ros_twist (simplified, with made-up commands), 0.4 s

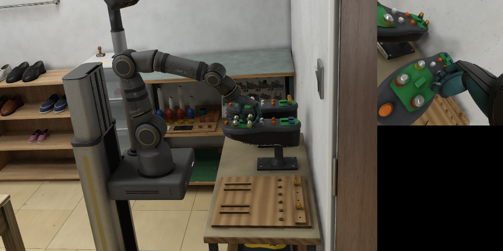R 420 4 189, 0 0 -100, 98 20 0, 10, tips 21 29 103, 20 51 105, 5 53 104. Base. Camera 515 -1448 790, -20 90 -38, 98 17 -11

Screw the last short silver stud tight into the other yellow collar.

twist: {linear: {x: -0.001, y: -0.001, z: 0.004}, angular: {x: 0.00, y: 0.00, z: 1.72}}
gripper: {position: 0.025}
thumb: {thumb_x: -0.011, thumb_y: -0.010, thumb_z: 0.000}
index: {index_x: 0.000, index_y: 0.011, index_z: 0.002}
middle: {middle_x: 0.003, middle_y: 0.008, middle_z: 0.001}
cmd_vel: {linear: {x: 0.000, y: 0.000}, angular: {z: 0.000}}
